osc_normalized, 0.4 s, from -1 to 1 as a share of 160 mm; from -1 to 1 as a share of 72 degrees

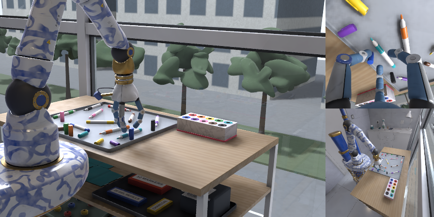R 421 45 829, 7 1 -100, 82 57 7, 43, tips 0 -29 146, 25 15 147, -25 15 147. Base. Camera -383 -937 1222, 68 69 -25, 71 -70 2

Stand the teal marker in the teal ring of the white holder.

[-0.005, -0.008, -0.121, 0.000, 0.000, 0.055, 0.59, 0.000, 0.006, 0.010, -0.003, -0.002, 0.008, -0.002, -0.002, 0.008, 0.000, 0.000, 0.000]
